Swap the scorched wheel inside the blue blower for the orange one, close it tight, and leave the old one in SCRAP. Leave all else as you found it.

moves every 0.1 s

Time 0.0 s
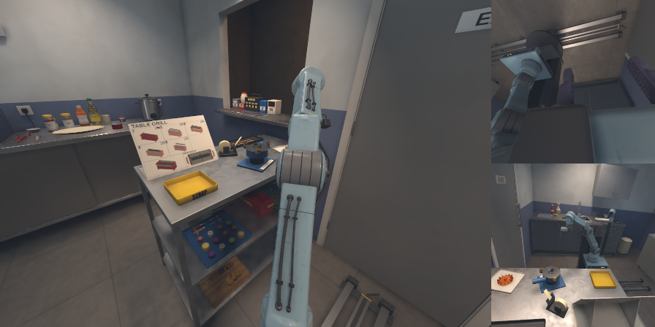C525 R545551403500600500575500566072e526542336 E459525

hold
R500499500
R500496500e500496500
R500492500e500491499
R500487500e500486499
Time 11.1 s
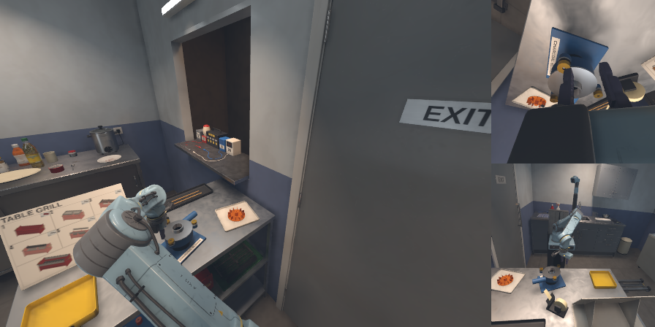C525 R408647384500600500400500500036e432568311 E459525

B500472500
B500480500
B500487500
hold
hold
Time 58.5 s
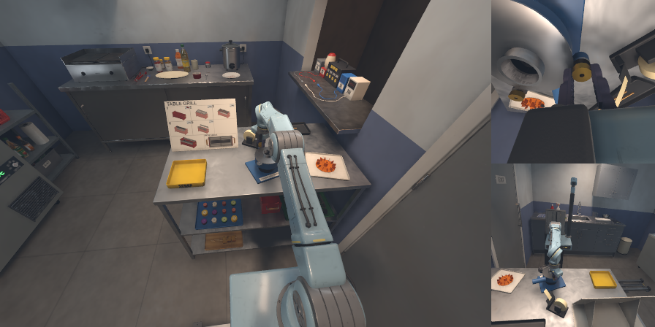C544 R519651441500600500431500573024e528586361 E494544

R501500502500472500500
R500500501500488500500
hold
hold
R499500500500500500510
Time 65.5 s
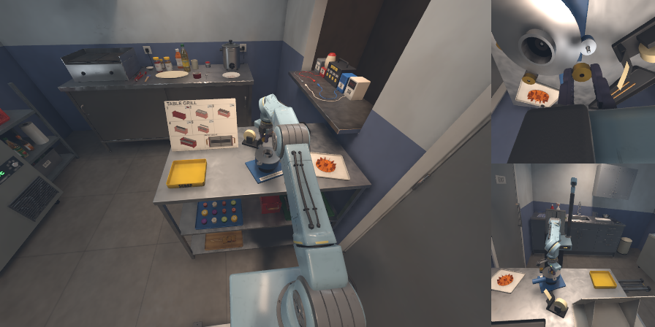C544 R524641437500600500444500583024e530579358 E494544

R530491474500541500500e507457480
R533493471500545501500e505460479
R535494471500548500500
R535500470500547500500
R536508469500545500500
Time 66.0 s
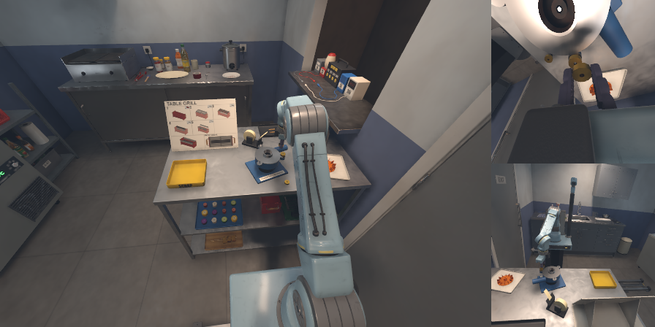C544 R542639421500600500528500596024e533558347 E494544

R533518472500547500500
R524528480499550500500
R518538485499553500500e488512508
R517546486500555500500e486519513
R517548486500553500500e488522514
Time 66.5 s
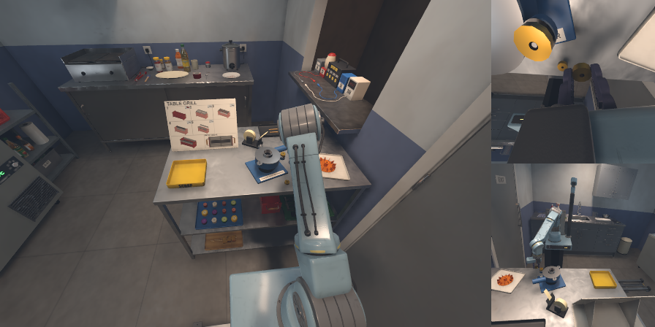C544 R555658411500600500595500530024e530560347 E494544

R517547486500551500500
R513542489500540500500
R507533494500523500500
R503524497500510500500
R501514499
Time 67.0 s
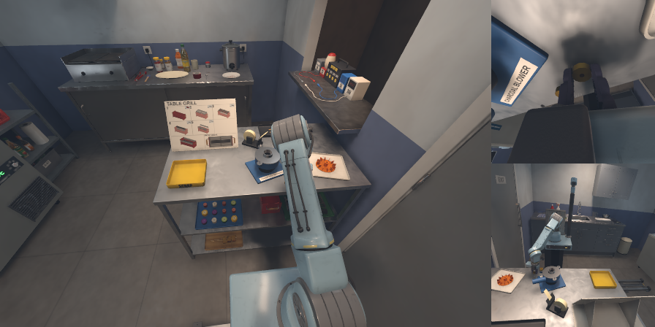C544 R560677406500600500598500479024e528571354 E494544

R500506500
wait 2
R499501500
R499502500
R500503500
R500500500
hold
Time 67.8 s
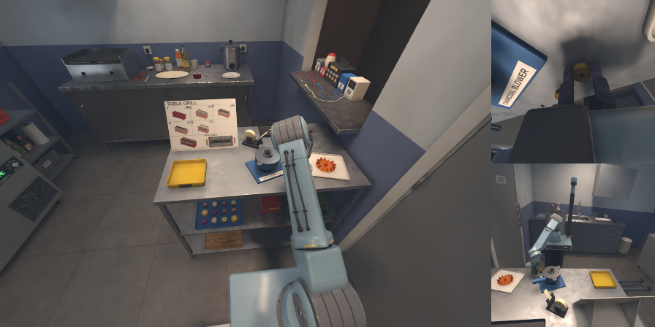C544 R560678406500600500598500479024e528572355 E494544

hold
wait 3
R500500500500500500510
hold
hold
hold
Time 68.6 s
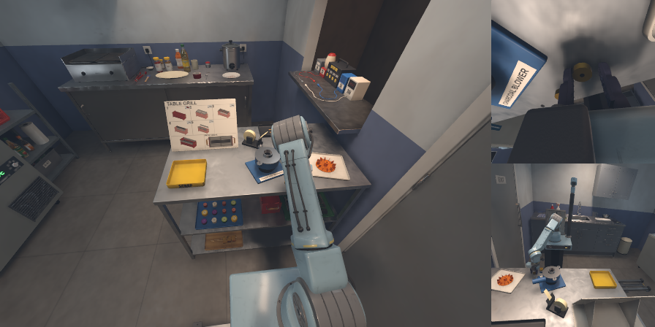C544 R560678406500600500598500479034e528572355 E494544

R499493500
R497479501
R496471502500510500500
R496475504500530500500
R494482505500546500500
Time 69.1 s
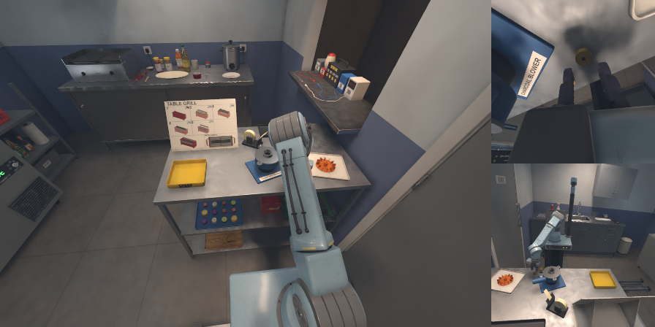C544 R558668407500600500592500460034e524568352 E494544

R494484506500553500500
R494486506500554501500e475512501
R494487507500555501500
R494486507499554500500
R494486506499554500500
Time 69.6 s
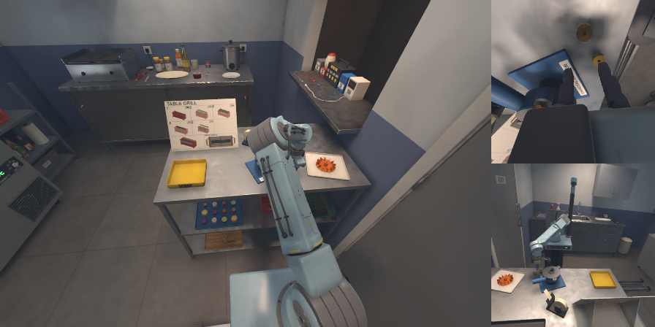C544 R555659411500600500512500401034e511573352 E494544

R494487506500554501500
R494486506501554500500e482516501
R495486506500555500500e483518502
R494487506500555500500e487518503
R495486507500555500500e489517502
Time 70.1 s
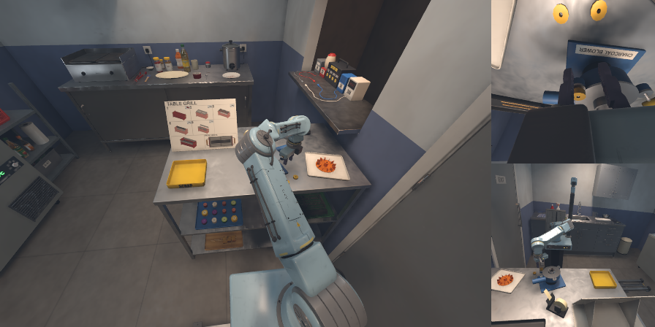C544 R552652414500600500420500440034e502582352 E494544

R494486506500554500500e490517502
R494486506500555500500e492516502
R494486506500555500500e494517503
R495486506501554500500e495516503
R495487506501553500500e497516504
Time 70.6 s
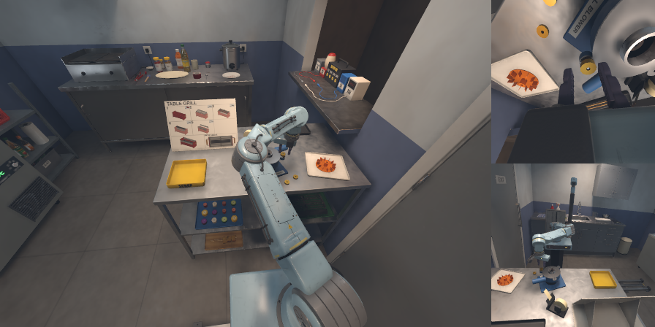C544 R549643418500600500407500538034e498591354 E494544

R495493505500546500500e498517504
R497503504500531500500
R498508502500516500500
R499505500500506500500
hold
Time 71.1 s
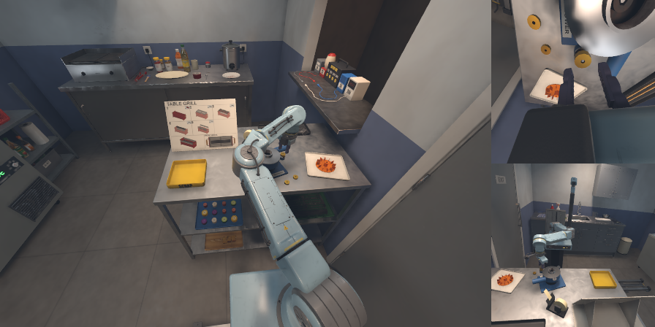C544 R547644420500600500438500578034e497598355 E494544

hold
hold
hold
R500508500
R500516501500499500500
R500518501
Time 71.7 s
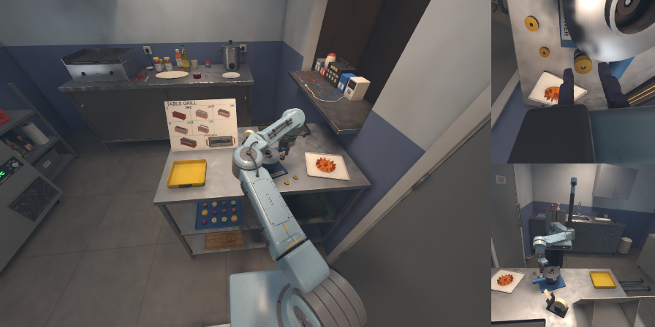C544 R547648420500600500437500578034e497600356 E494544

R500514500500499500485
R499508501
R498503502
R499501501
R500501501500499500500
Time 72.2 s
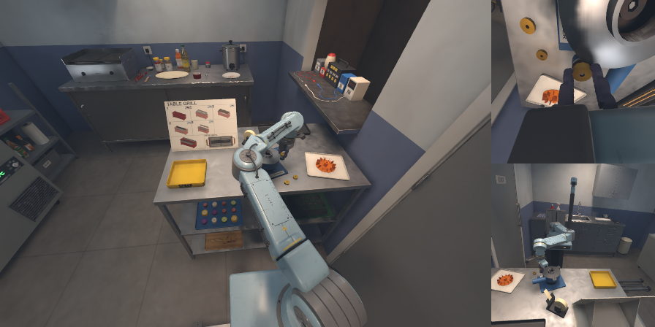C544 R546651420500600500436500577025e497603356 E494544

R500501501500492500492
R501501502500483500500
R502501503500473500500
R502501504500464500504
R502500505500454500500e508485500
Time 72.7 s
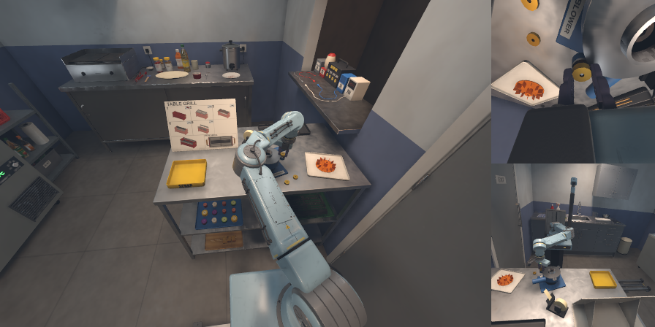C544 R547651422500600500408500539024e499598356 E494544

R501500506500446501500e510484500
R500500507500442500500
R499500507500442500500
R497500506500442500500
R496500506500442500500
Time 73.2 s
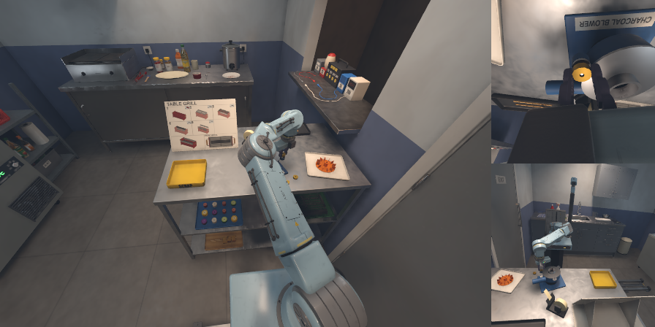C544 R547651425500600500423500436024e505588356 E494544

R495500505500443500500e511485498
R494500504500443500500e509487498
R493500502500443500500e509485497
R493500501500443500500e510484497
R493500500500443500500e510483496
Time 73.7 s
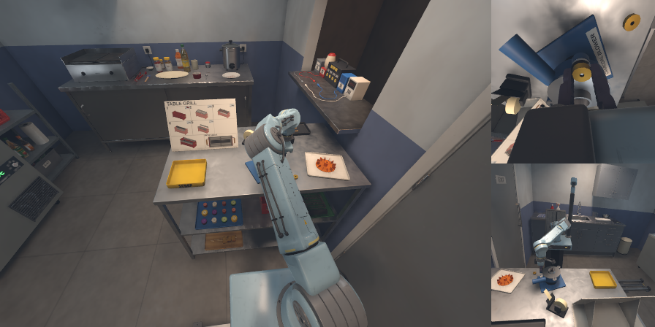C544 R544651426500600500521500402024e510579354 E494544

R494500498500443500500e510483496
R494500497500443500500e511483495
R495500496500443500500e512484495
R496500495500443500500
R497500495500443500500
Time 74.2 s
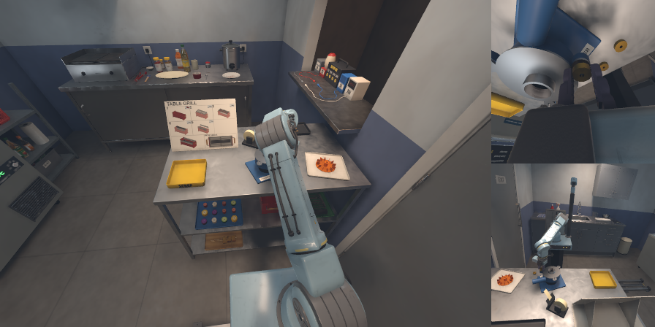C544 R542651424500600500596500473024e517571352 E494544

R498499494500442500500
R500499494500442500500
R501499495500444500500
R502499495500443500500e517489496
R504499496501442500500e517490496
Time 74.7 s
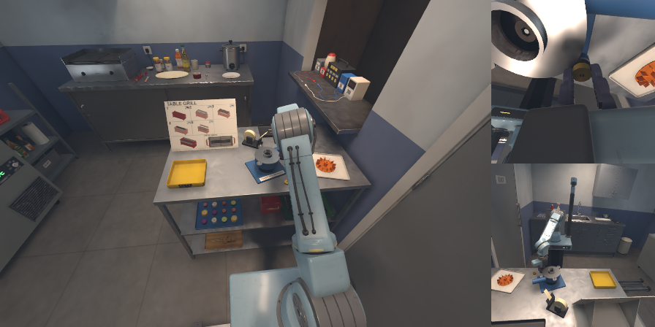C544 R542651420500600500568500573024e527563349 E494544

R504499497501442500500
R505499498500443499500
R505499499500443500500
R506499501501442500500
R505499502501443500500
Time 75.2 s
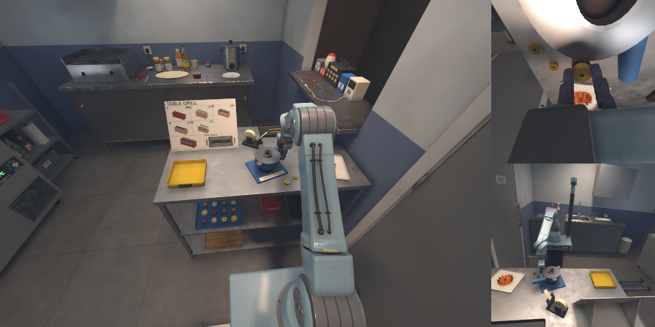C544 R545651420500600500466500594024e539560348 E494544

R505499503500445500500
R504499504500446500500
R503499504500454500500
R502499504500464500500e524505501
R501499503500480500500e520504500
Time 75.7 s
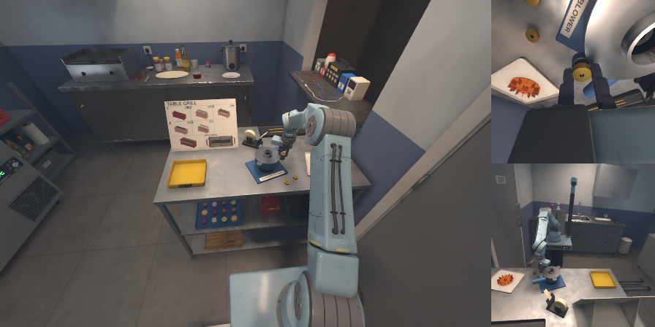C544 R547651421500600500407500537024e550562349 E494544

R500499501500493501500
hold
hold
R500500500500500500500
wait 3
R500500500500500500510
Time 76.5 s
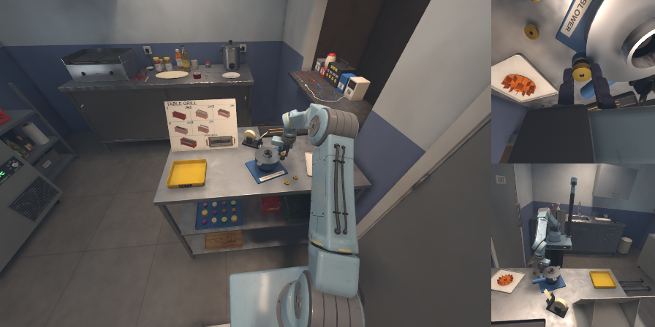C544 R547651421500600500406500534024e552563349 E494544

hold
hold
hold
hold
R501500499500507500500
R502500498500515501500e506499498
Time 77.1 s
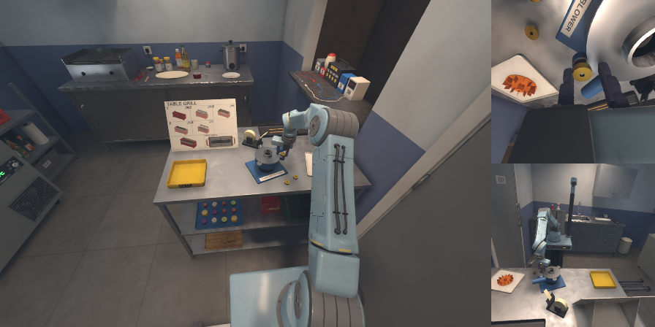C544 R547651421500600500407500538034e552562349 E494544

R500500497500527501500
R499500495500539500500
R495500495500547500500
R494500496500552500500
R494500498500554500500
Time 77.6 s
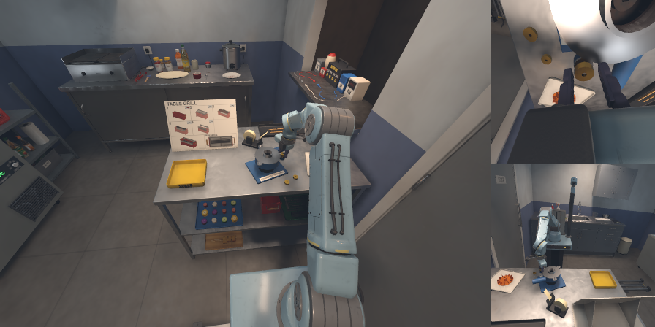C544 R546651419500600500458500591034e548560348 E494544

R492500499500554500500
R492500500500555500500
R493500501500557500500
R493500503500557500500
R494500505500558501500
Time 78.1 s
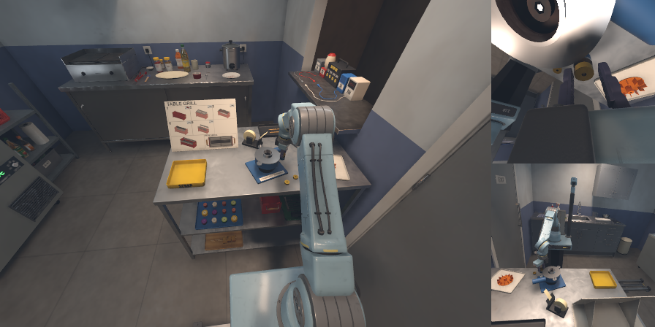C544 R542651419500600500559500581034e537560348 E494544

R495500506500558501500
R496500507500557500500
R498500507500558500500
R500501508500558500500
R502500508499557500500e481515506
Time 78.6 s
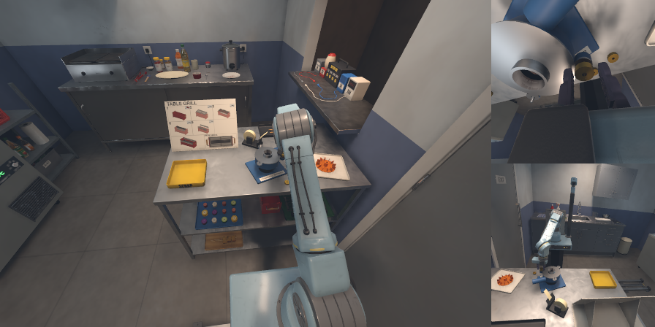C544 R541651423500600501599500484034e526565350 E494544

R502500507499557501500e482515506
R504500506500557501500
R507500505500558500500
R507501504500557500500
R507501502500558500500
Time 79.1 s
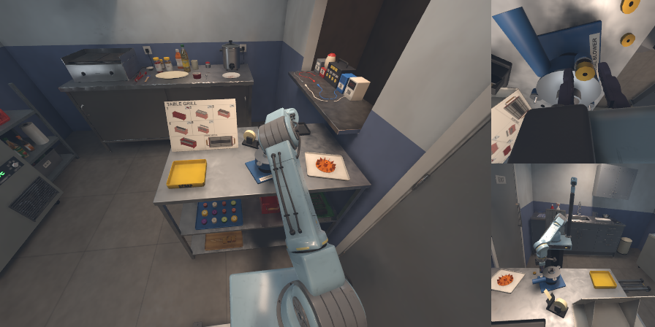C544 R543651426500600500531500405034e519573353 E494544

R508500500500557501500
R508500499500558501500
R507500497500557500500
R506501495500556500500e485514502
R505501494500557500500e484514501
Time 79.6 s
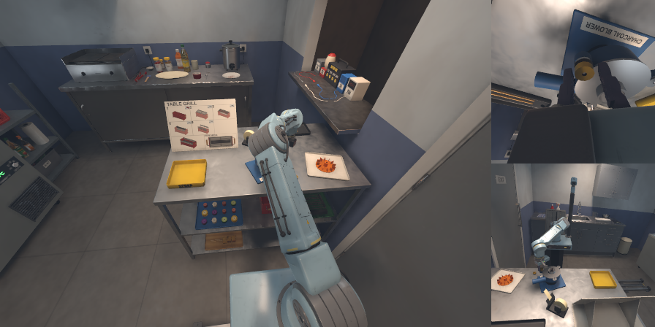C544 R547651425500600500429500429034e512579355 E494544

R504501494500557501500e485514501
R503500493500558501500
R501500492500556500500
R500500493500551500500
R499500495500538500500
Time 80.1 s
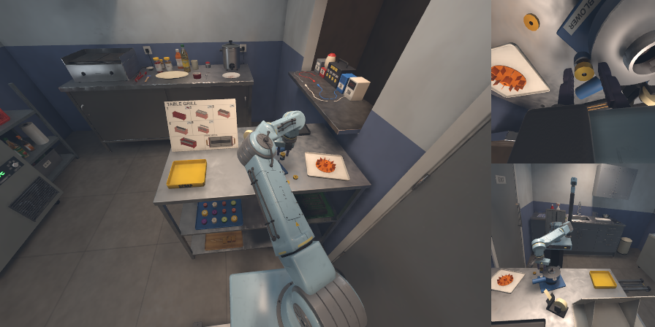C544 R548651422500600500403500526034e504587355 E494544

R499500497500523500485
R497500500500509500500
R497500501
hold
R500501501500492500500
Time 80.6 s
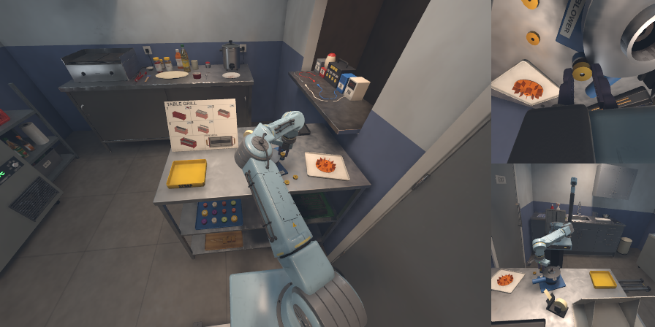C544 R547651421500600500411500546025e502588355 E494544

R500501502500479500492
R501501504500465500500
R500500505500453500504e512489501
R500500506500447500500
R498500506500446500500
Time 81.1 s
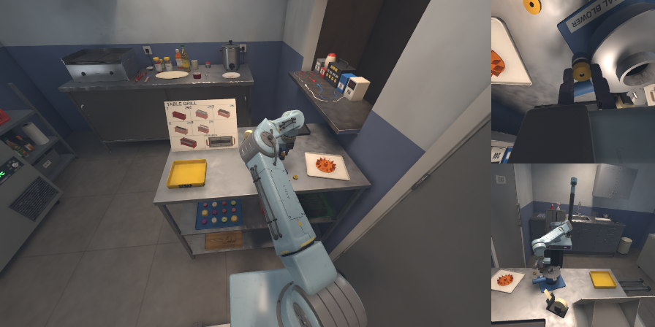C544 R547651423500600500403500477024e507583355 E494544

R497500506500444499500
R496500505500445499500
R495500504500445500500
R495500503500445500500
R494500502500445500500
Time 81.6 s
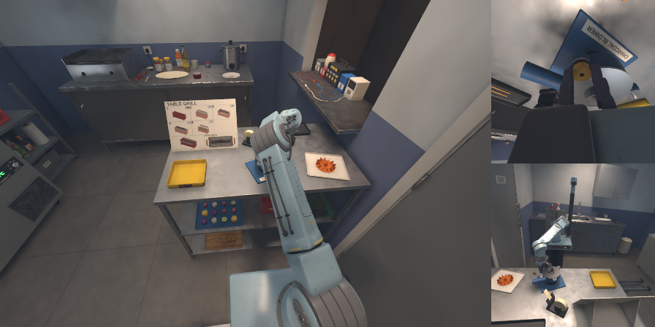C544 R545651426500600500472500404024e515575354 E494544

R494500501500445500500e510490497
R494500500500445500500e509491497
R494500498501445500500
R495500497501444500500
R496500496500444500500
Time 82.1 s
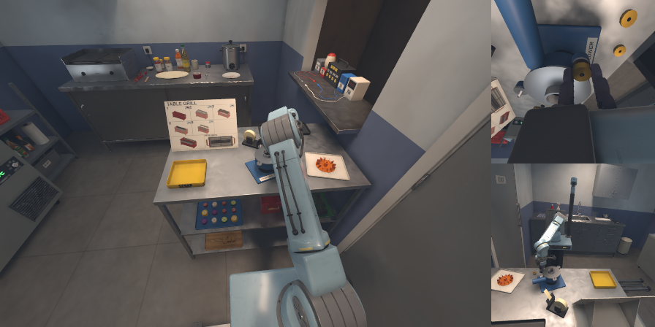C544 R542651425500600500570500428024e521569352 E494544

R497500496500445500500
R498500495500445500500
R499500495500444500500
R500500495500446500500
R501500495500445500500
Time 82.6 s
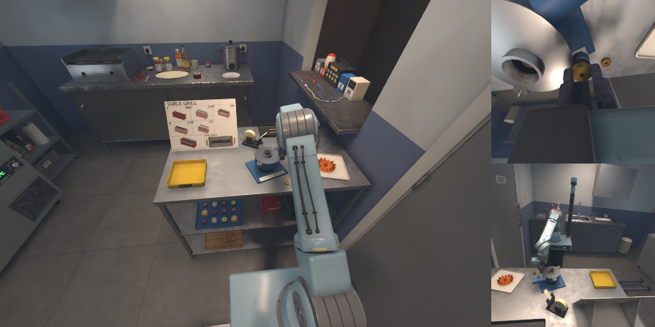C544 R541651422500600500597500524024e531563350 E494544

R503500495501444500500
R504500496501446500500e516494497
R504500497500445499500
R505500498500444499500
R505500499500445500500
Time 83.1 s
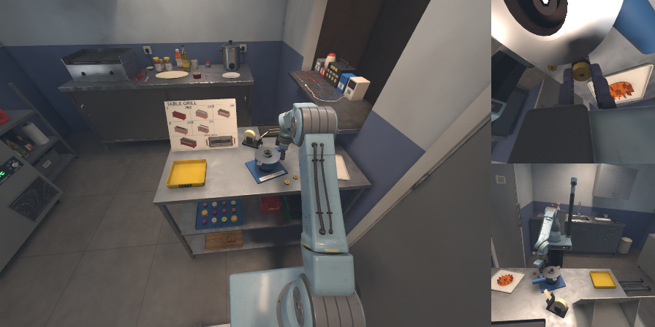C544 R543651420500600500527500596024e540560348 E494544

R506500500500444500500
R506500502500445500500
R505500503500446500500
R504500504500447500500
R504500504500451500500
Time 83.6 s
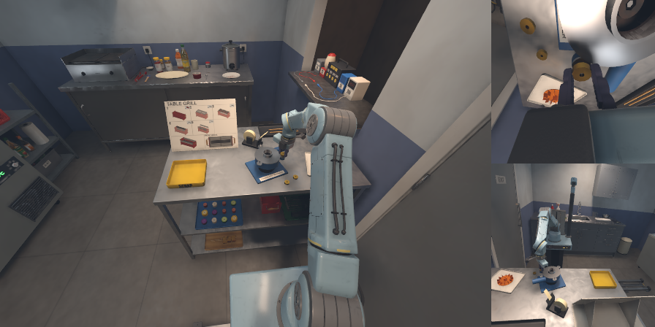C544 R546651420500600500430500571024e551561348 E494544

R502500504500459500500
R502500503500471500500
R501500502500487500500
hold
hold
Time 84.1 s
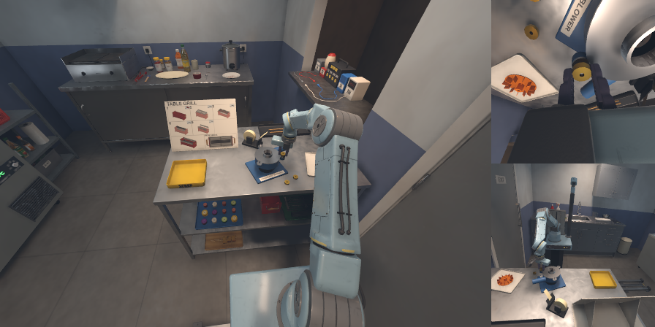C544 R547651421500600500406500535024e555563349 E494544

R500500500500500500510
hold
hold
hold
R500500500500502500500
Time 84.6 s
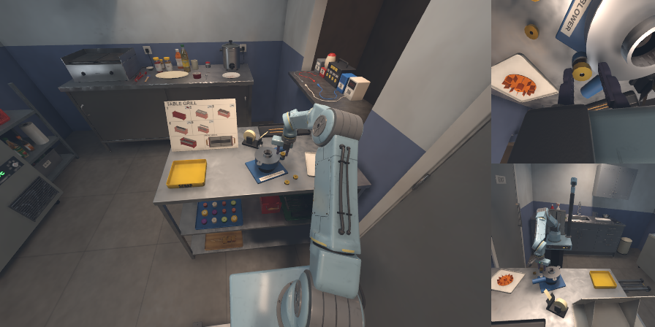C544 R547651421500600500406500534034e555563348 E494544

R501500499500508500500
R501500497500515500500
R500500496500528501500
R497500495500541501500
R495501495500550500500
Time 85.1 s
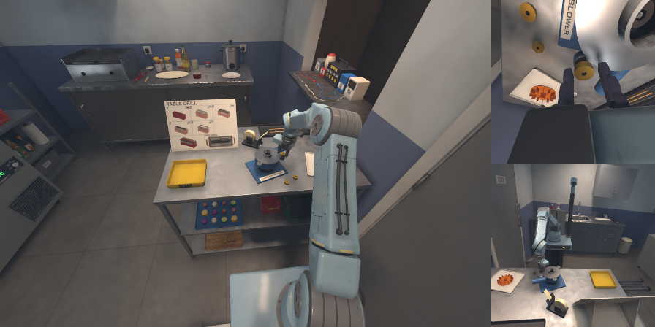C544 R547651420499600500429500570034e553561348 E494544

R494500496500552500500
R493499498500554500500e477495499
R493500499500556500500e475497500
R492501501500556500500e477500501
R493500502500556501500e478502502
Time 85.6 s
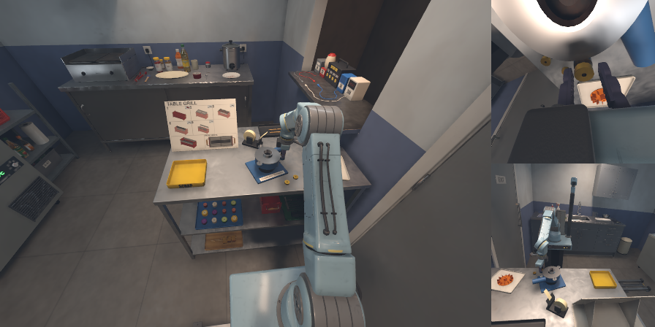C544 R544651419500600500524500597034e541559348 E494544

R493500503500558501500
R493500505500558500500
R495500506499558500500
R497500507500557500500
R499501508500557500500
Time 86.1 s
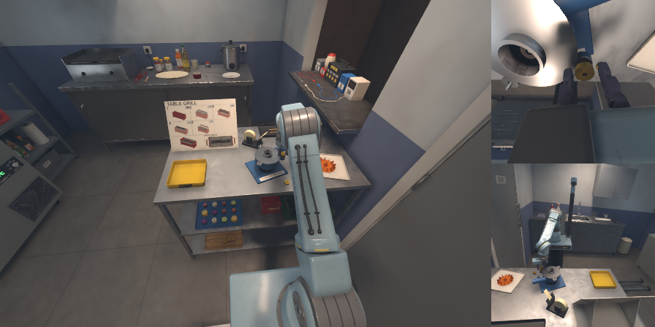C544 R541651422500600500597500523034e529563349 E494544

R500500508500558501500
R502500507500557501500
R504500506500556500500
R505501506499557500500
R505500505499557501500e486516506
